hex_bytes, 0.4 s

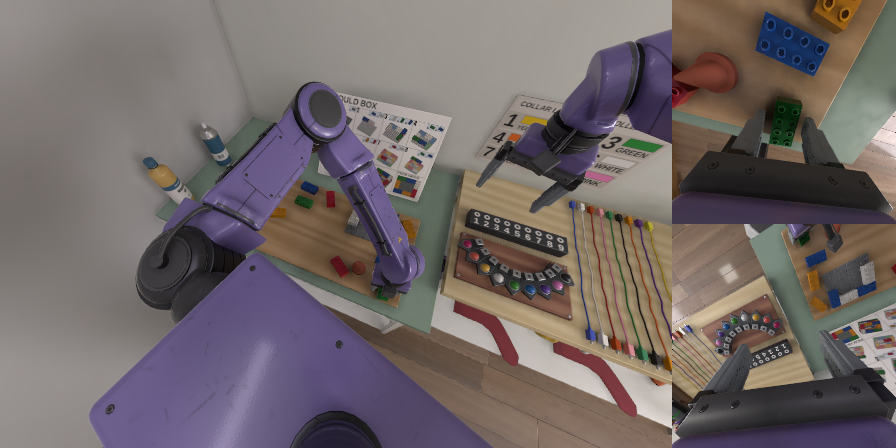R 344 349 283, 0 100 0, -79 0 62, 94. L 143 672 177, 0 100 0, 96 0 -27, 52. Base. Head 38 59. Camera 703, 0 86 51, 100 0 0

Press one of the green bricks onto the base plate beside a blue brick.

800800800800800800000800800800800800800E03800800800800800
